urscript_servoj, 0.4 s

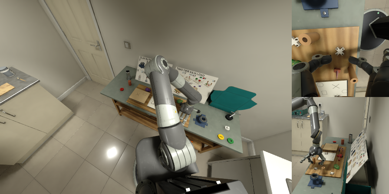R joints -9 60 -57 125 62 57 105, 375 -268 68, -2 2 -100, -75 66 3, 46, tips 0 -36 158, 30 124 157, 0 33 160, -30 125 157. Torso joints 845. Base. Camera 13 144 906, 60 -10 -80, -17 -99 0
servoj([-0.1583, 1.0490, -0.9891, 2.1804, 1.0855, 0.9877, 1.8344])
rq_move(178)
set_thumb([0.000, -0.036, 0.158])
set_index([0.030, 0.124, 0.157])
set_middle([0.000, 0.033, 0.160])
set_ring([-0.030, 0.125, 0.157])
set_torso([0.845])
set_base([0.000, 0.000, 0.0000])

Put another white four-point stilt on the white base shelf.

servoj([-0.1413, 1.0781, -0.9594, 2.1711, 1.1291, 0.9717, 1.8149])
rq_move(192)
set_thumb([0.000, -0.032, 0.158])
set_middle([0.000, 0.028, 0.160])
set_ring([-0.030, 0.124, 0.157])
set_base([0.000, 0.000, 0.0003])
